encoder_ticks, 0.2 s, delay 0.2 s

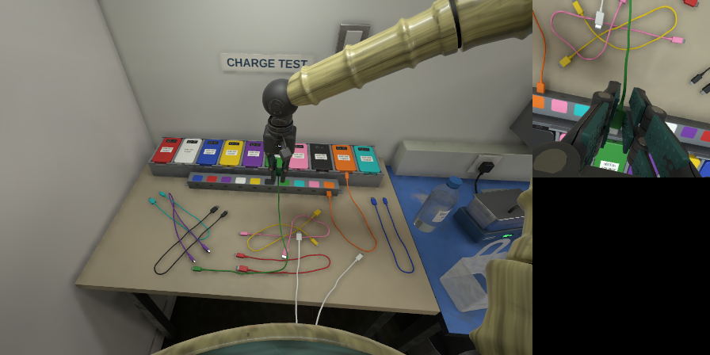R joints 130 35 41 116 -67 -59 80, 658 -158 976, -1 -1 -100, 33 94 -1, 14. Torso joints 643. Base. Camera 130 -17 1495, 70 -14 -70, -19 -98 0
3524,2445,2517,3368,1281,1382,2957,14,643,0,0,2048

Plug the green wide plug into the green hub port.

3436,2445,2481,3332,1213,1445,2906,0,643,0,0,2048
